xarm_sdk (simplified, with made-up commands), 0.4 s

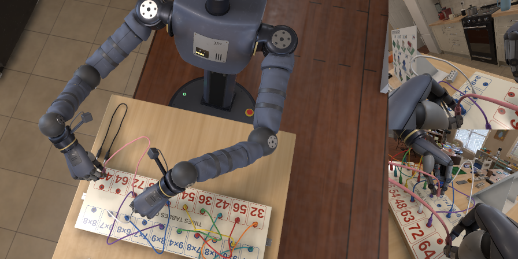R 633 -203 133, -8 35 -93, 79 59 16, 1, tips 14 35 125, 16 57 126, 7 44 66, -10 42 58, -21 40 53. L 689 -61 135, 1 -38 -93, -89 42 -18, 0, tips 15 -35 125, 16 -57 126, 6 -44 65, -10 -42 58, -22 -41 53. Base. Camera 842 189 1291, -35 -13 -93, -31 95 -1
right.set_servo_cartesian([633.4, -203.3, 132.9, 170.4, -19.2, 130.2])
right.set_gripper_position(6)
right.move_thumb(13.9, 35.2, 124.9)
right.move_index(15.8, 57.2, 126.1)
right.move_middle(6.5, 44.4, 65.6)
right.move_ring(-9.6, 42.1, 58.2)
right.move_little(-21.4, 40.1, 53.4)
left.set_servo_cartesian([689.2, -61.2, 134.7, -168.8, -19.4, -118.9])
left.set_gripper_position(4)
left.move_thumb(14.6, -35.2, 124.7)
left.move_index(15.9, -57.0, 126.0)
left.move_middle(6.3, -44.2, 65.2)
left.move_ring(-10.2, -42.1, 57.9)
left.move_little(-21.7, -41.0, 52.9)
base.move(0.0, 0.0, 0.0)

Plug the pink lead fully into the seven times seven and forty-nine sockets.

right.set_servo_cartesian([665.9, -221.3, 98.7, 178.9, -34.4, 117.5])
right.set_gripper_position(0)
right.move_thumb(15.9, 48.3, 120.9)
right.move_index(18.7, 43.6, 121.6)
right.move_middle(6.5, 44.4, 63.6)
right.move_ring(-10.6, 43.2, 56.1)
right.move_little(-21.6, 41.9, 51.0)
left.set_servo_cartesian([731.5, -41.3, 98.8, -178.6, -34.6, -103.9])
left.set_gripper_position(0)
left.move_thumb(16.2, -48.4, 120.8)
left.move_index(18.3, -43.7, 121.9)
left.move_middle(6.4, -44.8, 62.5)
left.move_ring(-10.3, -43.1, 55.9)
left.move_little(-21.6, -41.9, 51.1)
